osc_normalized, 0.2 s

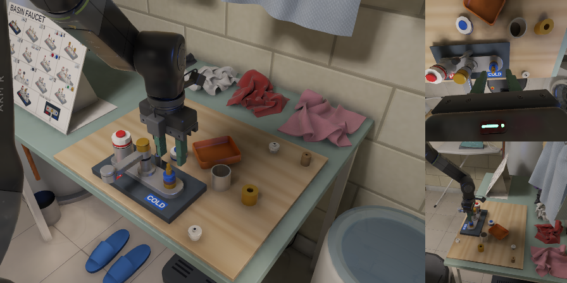R 494 159 138, 0 0 -100, 10 -99 0, 43. Base. Camera 119 -284 619, 59 52 -61, 66 -75 1

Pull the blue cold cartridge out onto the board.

[-0.028, 0.037, -0.008, -0.010, -0.003, -0.049, 0.22, 0.000, 0.000, 0.000]
